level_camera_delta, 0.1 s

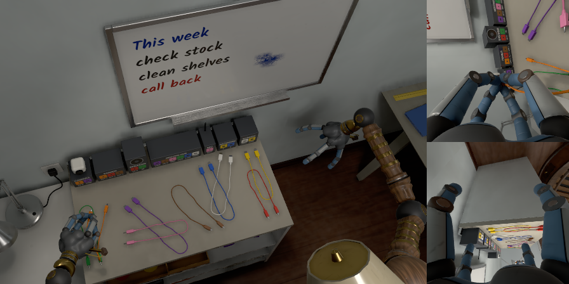R 530 1659 869, -50 87 -6, -52 -35 -77, 195, tips 0 -110 179, 109 0 179, 0 109 179, -109 0 179. L -413 1561 503, 14 38 91, 66 65 -37, 3, tips 0 17 177, 7 4 171, -3 -5 171, -17 -2 177. Base. Camera 1755, 4 88 47, 100 -4 0

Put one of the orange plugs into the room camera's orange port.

R500500500500500500500t500500500m500500500r500500500 L480528524490484500497t500483490i484496489m503514490r527512481 B500500500
